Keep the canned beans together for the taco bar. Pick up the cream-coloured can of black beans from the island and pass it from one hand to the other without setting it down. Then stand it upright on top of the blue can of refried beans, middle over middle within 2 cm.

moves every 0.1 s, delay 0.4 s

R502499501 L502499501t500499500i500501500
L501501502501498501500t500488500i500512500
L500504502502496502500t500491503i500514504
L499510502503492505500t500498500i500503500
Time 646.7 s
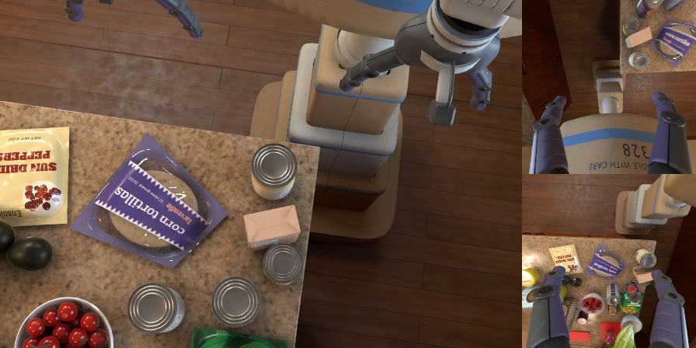C575 R465655338500600500599500485126t500426646i500574647e440583389 L546649313500600500401500515126t500575646i500426647e601578335

L498516502505488508500t500500499i500502499
R502498501 L497522503507484510500t500500498i500499498
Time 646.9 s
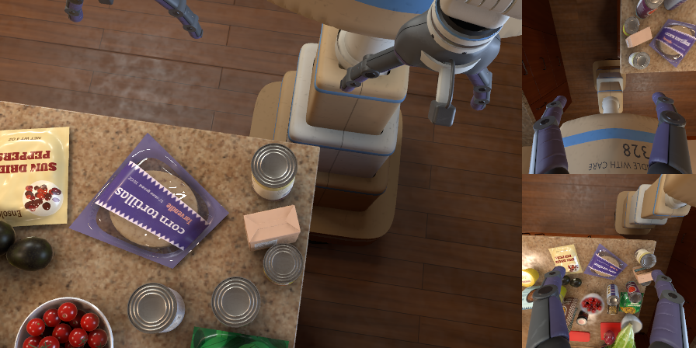C575 R465655338500600500599500485126t500426646i500574647e440583389 L546649313500600500401500515126t500573646i500427647e601578335

L495527504509480512500t500497499i500501499
L494529505510478513500t500495501i500506501
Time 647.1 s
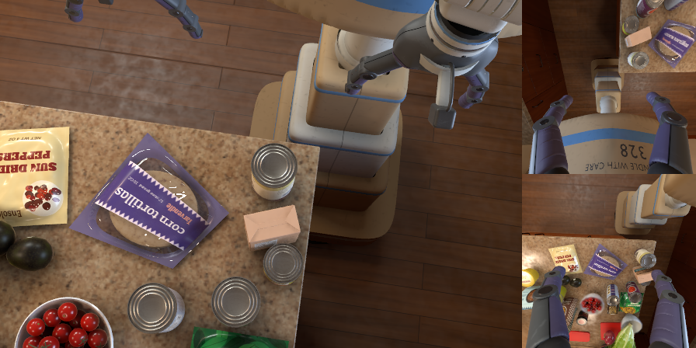C575 R465655338500600500599500485126t500426646i500574647e440583389 L545651313498600502401498511112t500566648i500437649e602579334

L493530505510477514500t500482502i500527502
L494530505510477514500t500499500i500500499
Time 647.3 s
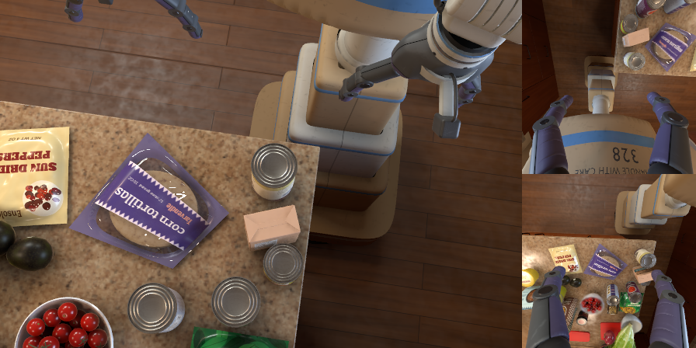C575 R465655338500600500599500485126t500426646i500574647e440583389 L544655313491599506400491500113t500566647i500437648e605581327

L494530506510477514500t500494500i500509500
L494530505510478513500t500508498i500487498
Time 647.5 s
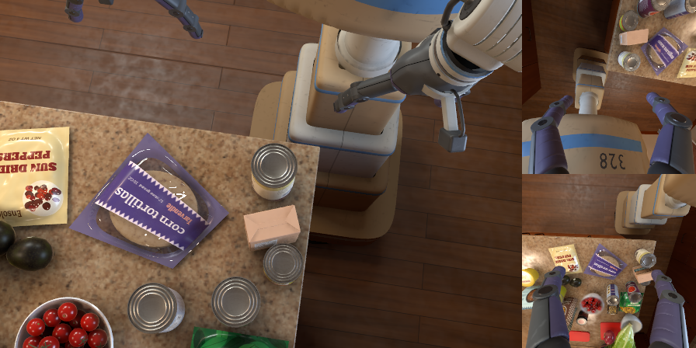C575 R465655337500600500599500485126t500426646i500574647e440583389 L543660314484598509402485488112t500565646i500437647e611587318

L494530505510478513500
L494531505510477514500
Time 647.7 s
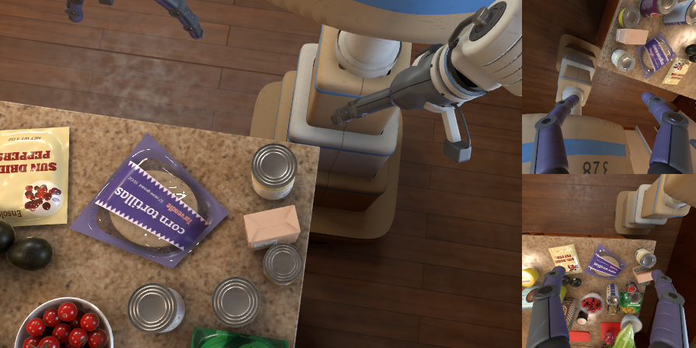C575 R465655337500600500599500485126t500426646i500574647e440583389 L540668315469594513409475465087t500555648i500451649e616595310

L494530506510477514500e516542488
L494530506510477514500e513544491
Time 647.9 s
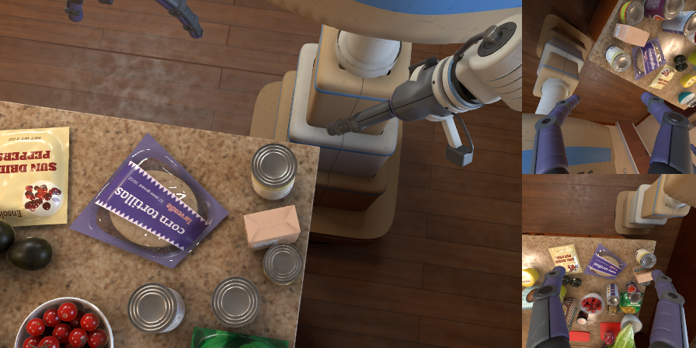C575 R465655338500600500599500485126t500426646i500574647e440583389 L538675316458590514419470449091t500556647i500449648e622604303

L493532506510477514500e510549493
L493532506509478513500
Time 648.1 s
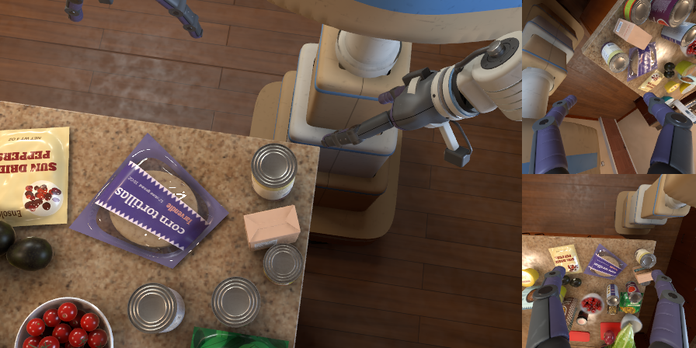C575 R465655338500600500599500485126t500426646i500574647e440583389 L536682316447584513433468434104t500561646i500441647e626613299

L493531506509478513500
L493530506509478514500
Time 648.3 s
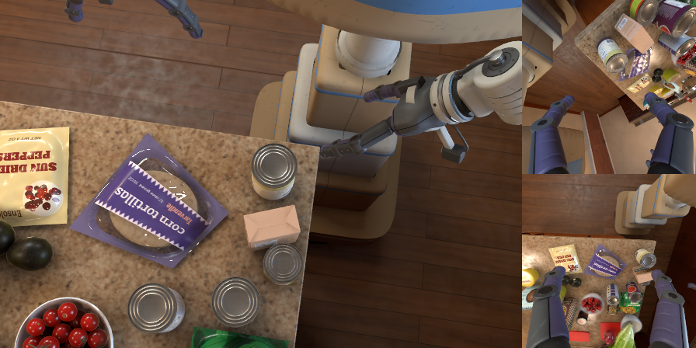C575 R465655338500600500599500485126t500426646i500574647e440583389 L535686317440579510444467424107t500562646i500439647e629622297

L492531506509477514500
L492531507510477514500
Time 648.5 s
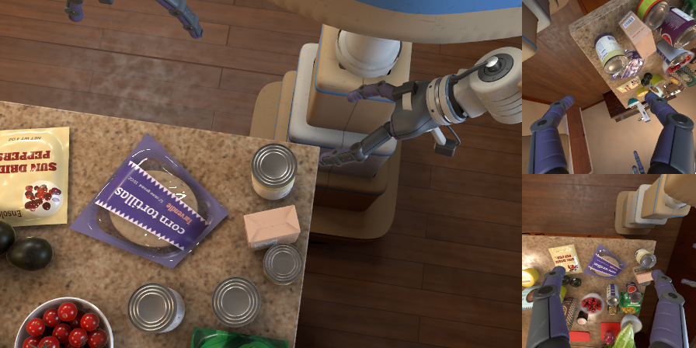C575 R465655338500600500599500485126t500426646i500574647e440583389 L532695318429570503466470411107t500563646i500439647e631632295

L492531507510477514500e514587546
L494530505508479512500
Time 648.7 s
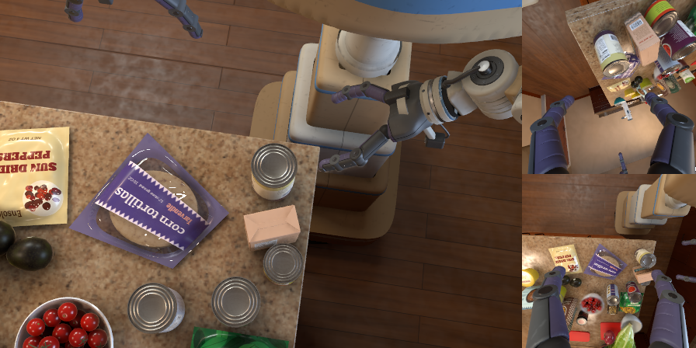C575 R465655338500600500599500485126t500426646i500574647e440583389 L530701319422563496484474405107t500563646i500439647e632644295

L495526503506481510500
L496519503504486508500
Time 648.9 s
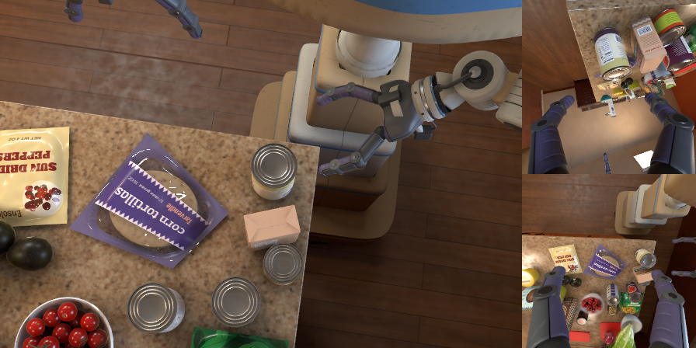C575 R465655338500600500599500485126t500426646i500574647e440583389 L527708320418555487503481402107t500563646i500439647e635660298

L497512502502490506500
L498506501500494504500
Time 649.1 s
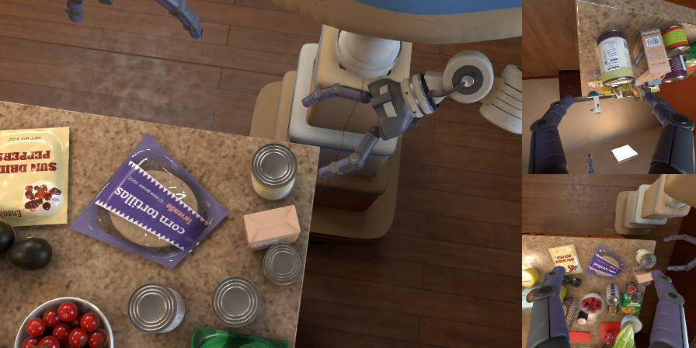C575 R465655338500600500599500485126t500426646i500574647e440583389 L525715321416549477521491403107t500563646i500439647e637678307

L500501500
hold
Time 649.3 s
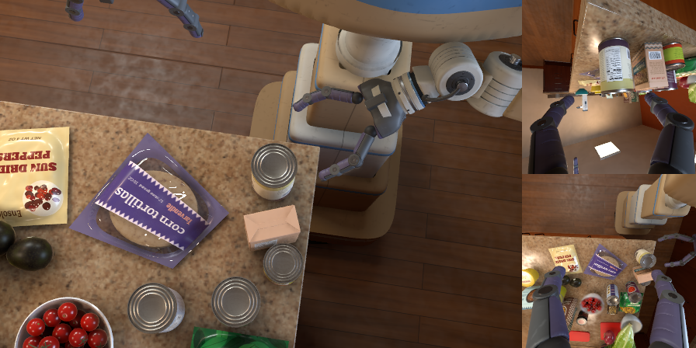C575 R465655338500600500599500485126t500426646i500574647e440583389 L525720322417546470533497406107t500563646i500439647e637691318

L501499501
hold
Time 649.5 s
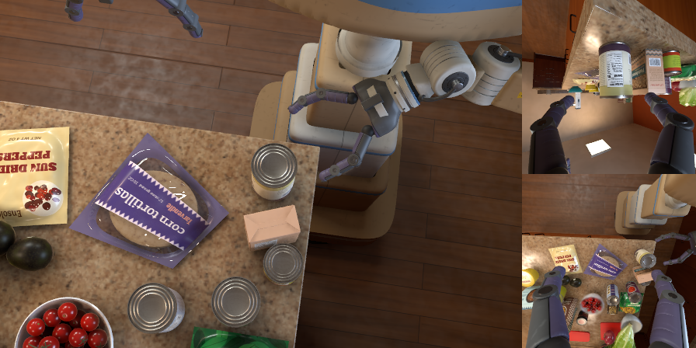C575 R465655338500600500599500485126t500426646i500574647e440583389 L524722322417544465539500408107t500563646i500439647e636697324

hold
L501498501
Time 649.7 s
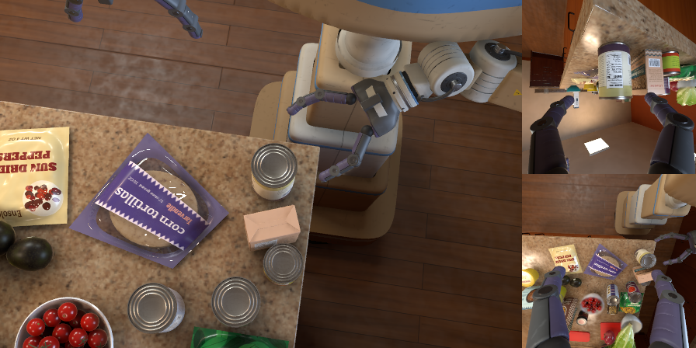C575 R464655338500600500599500485126t500426646i500574647e440583389 L524722322417543464540500408107t500563646i500439647e636698326

L502497502
hold
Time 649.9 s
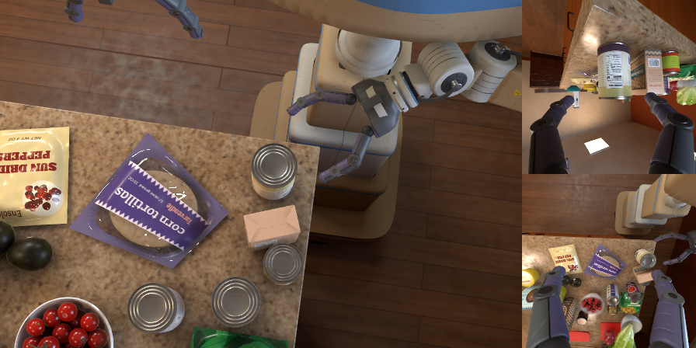C575 R465655338500600500599500485126t500426646i500574647e440583389 L524723322417543464540500408107t500563646i500439647e636698326

hold
hold
L497500499500498501500t500486500i500511500
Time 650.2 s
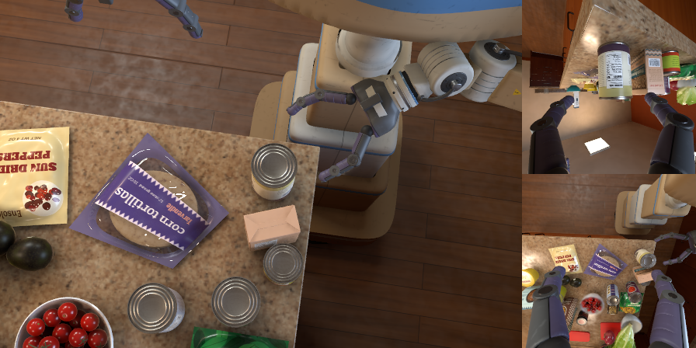C575 R465655338500600500599500485126t500426646i500574647e440583389 L524723322417543464540500408107t500563646i500439647e636698326

L492502496500496501500t500485500
L485506492500492500500t500489500i500511500
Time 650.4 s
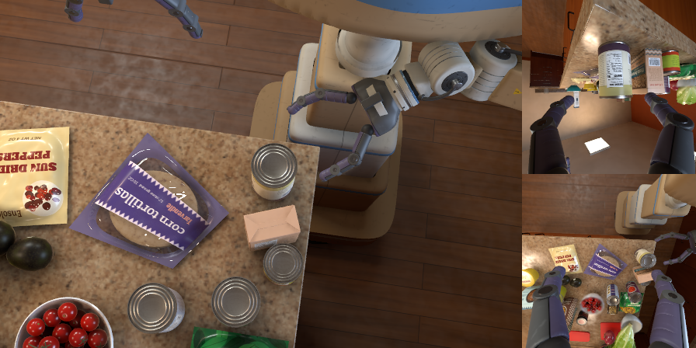C575 R465655338500600500599500485126t500426646i500574647e440583389 L524722322417543464540500408107t500563646i500439647e636698326

L479509487500489500500i500511500
L475510486500488500500t500498500i500512500
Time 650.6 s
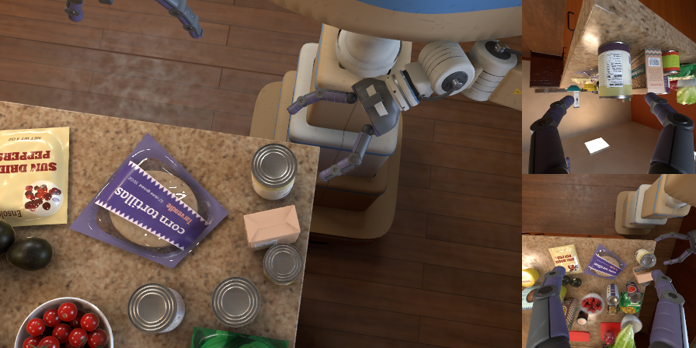C575 R465655338500600500599500485126t500426646i500574647e440583389 L524722322417543464540500408107t500563646i500439647e636698326

L477509486500488500500t500496500i500512500
L483507490500491500500t500493500i500512500
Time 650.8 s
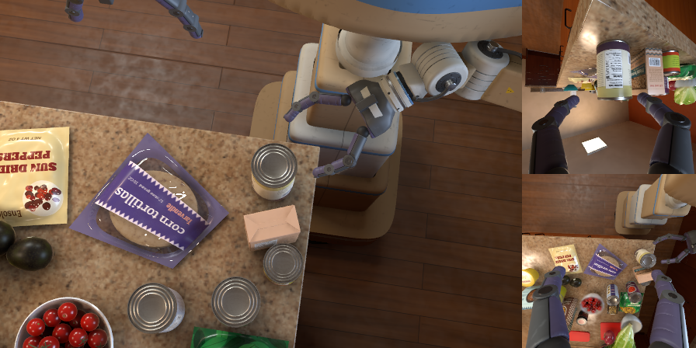C575 R465655338500600500599500485126t500426646i500574647e440583389 L522723321418542462542500409088t500551646i500446647e634700327

L490504494500494500500t500492500i500501500
L496501497t500497500i500509499
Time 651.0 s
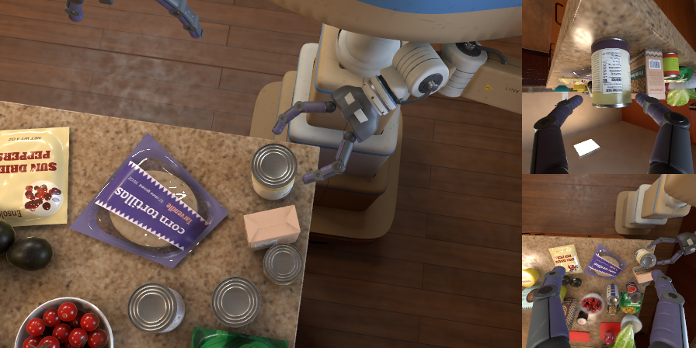C575 R465655338500600500599500485126t500426646i500574647e440583389 L516726317422542454551500414078t500548646i500454647e627702330

Lt500484498i500529493
L501499500500499500500t500472494i500547483
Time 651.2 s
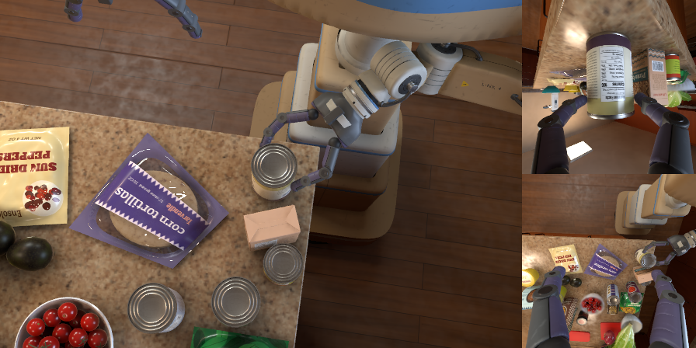C575 R464655338500600500599500485126t500426646i500574647e440583389 L511728314426542448558500418069t500546646i500460647e619704334

L501499500t500468493i500549481
Lt500465491i500551479
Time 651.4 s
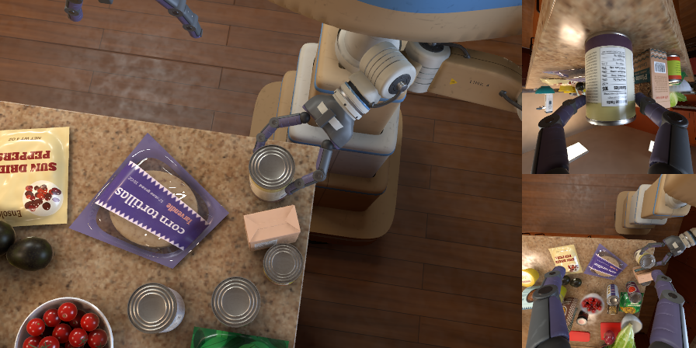C575 R465655338500600500599500485126t500426646i500574647e440583389 L509729313428542445560500420069t500545646i500459647e615704336

hold
hold
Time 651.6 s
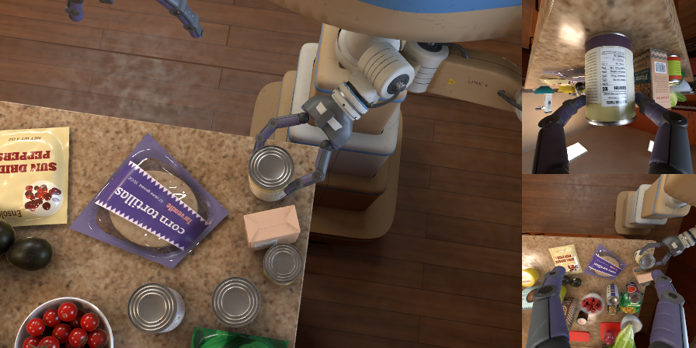C575 R465655338500600500599500485126t500426646i500574647e440583389 L509729313428542445561500421067t500544646i500461646e615704336

R500501497498499500500t500505500i500495500 L501496501
R498504491495499500500 L501492501500501500500
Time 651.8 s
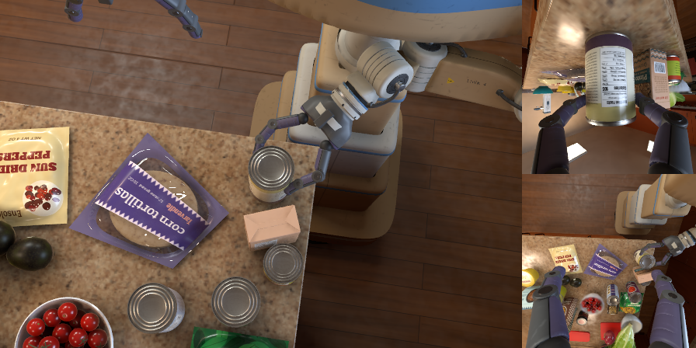C575 R464655338500600500599500485126t500426646i500574647e440583389 L509729312428542445561500421066t500544646i500462646e614704336

R496508482491498499500t500504500i500496500 L501483501500503501500e502495489
R493512474487497499500t500506502i500490503 L501473501499505501500
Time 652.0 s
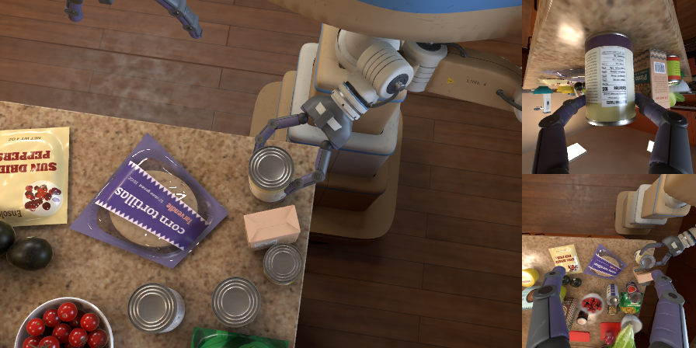C575 R465655338500600500599500485126t500426646i500574647e440583389 L509729312428542445561500421065t500544646i500462646e614704336

R490516466483496498500t500501500i500499500 L501460500500509500500
R489518462481495498500t500506501i500490502 L501453500500511500500
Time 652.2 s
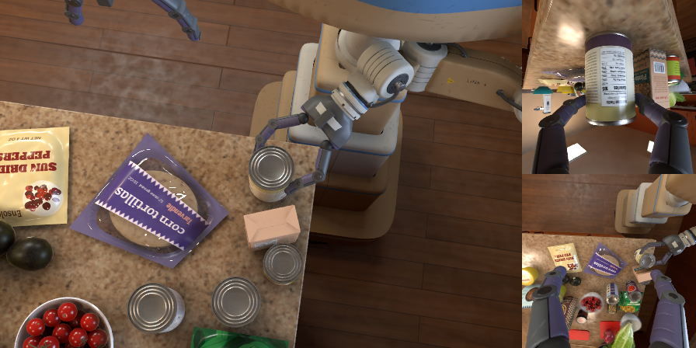C575 R464656336500600498599499486125t500429646i500570647e440583389 L509728312428542445561500421065t500544646i500462646e614704336

R489519461480495498500t500497499i500504499 L500451498500512500500
R489518464480495499500t500497499i500505498 L498455495500512501500
